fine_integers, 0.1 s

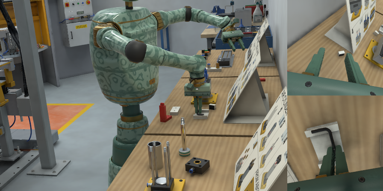R 480 -189 22, 0 0 -100, -97 -26 1, 5. L 510 330 205, 54 -63 -55, -76 -65 0, 42. Base. Camera 1147 -1761 610, -49 82 -28, 87 49 -9
48004,-18863,2213,24842,-19124,-9,464,50991,32980,20452,22440,-10315,12030,4250,0,0,0

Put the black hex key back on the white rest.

47954,-18814,2168,24797,-19175,-14,4464,51014,32966,20443,22442,-10313,12026,4250,-2,4,3
